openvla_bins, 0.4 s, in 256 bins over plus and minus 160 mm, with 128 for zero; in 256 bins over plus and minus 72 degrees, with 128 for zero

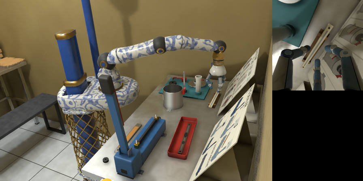R 483 -17 1400, 10 89 45, 87 14 -47, 46, tips 0 -31 147, 27 15 147, -27 15 147. Base. Camera 1533, -10 -89 -45

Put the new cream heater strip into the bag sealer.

123 153 118 127 130 126 83 128 128 128 128 128 128 128 128 128 128 128 128
